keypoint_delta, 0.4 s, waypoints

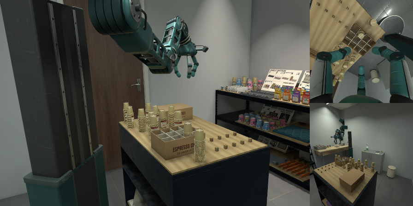R 154 107 1099, -2 100 0, -83 -1 -56, 62, tips 0 -39 152, 34 20 152, -34 20 152. Base. Camera 534, -1 22 98, 100 5 0

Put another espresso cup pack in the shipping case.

R523630435507499501499500496t500500500i500500500m500500500 B500500500
